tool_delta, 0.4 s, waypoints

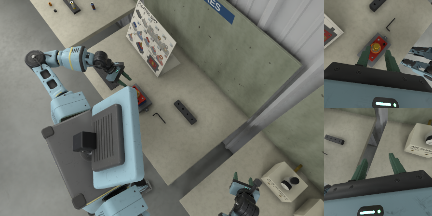R 326 1115 82, 24 76 60, 93 0 -37, 58. L -248 1182 619, 54 81 -22, -37 0 -93, 40. Base. Camera 1390, -4 93 36, 100 4 0

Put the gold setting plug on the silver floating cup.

R501500499500500500500 L501500479500500500500 B500500500
